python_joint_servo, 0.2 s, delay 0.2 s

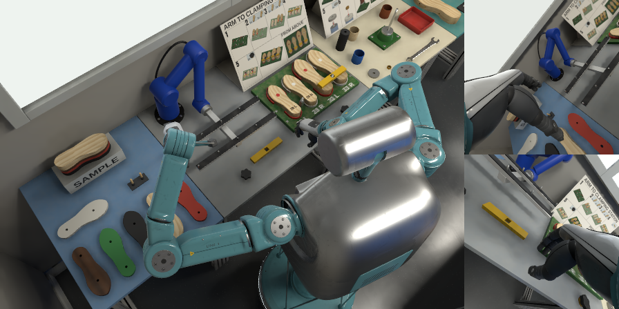R joints 97 33 -107 139 37 -85 100, 391 -79 74, 4 0 -100, 98 21 3, 40, tips 15 19 124, 21 75 126, 4 75 125. L joints 127 86 -78 121 91 -93 35, 399 389 331, 0 0 -100, -100 0 0, 96, tips 15 12 123, 21 -106 124, 4 -106 125. Torso joints 289. Base. Camera -197 484 1345, 44 -20 -88, -41 -91 0
right.servo_j([1.700, 0.580, -1.872, 2.419, 0.652, -1.480, 1.748])
right.gripper.move(0.040)
right.move_thumb(0.015, 0.019, 0.124)
right.move_index(0.021, 0.075, 0.126)
right.move_middle(0.004, 0.075, 0.125)
left.servo_j([2.210, 1.503, -1.362, 2.113, 1.594, -1.630, 0.609])
left.gripper.move(0.096)
left.move_thumb(0.015, 0.012, 0.123)
left.move_index(0.021, -0.106, 0.124)
left.move_middle(0.004, -0.106, 0.125)
torso.move(0.289)
base.move(0.000, 0.000, 0.000)

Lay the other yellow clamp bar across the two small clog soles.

right.servo_j([1.635, 0.254, -1.826, 2.149, 0.675, -1.475, 1.754])
right.move_thumb(0.016, 0.019, 0.124)
left.servo_j([2.210, 1.504, -1.362, 2.114, 1.594, -1.629, 0.610])
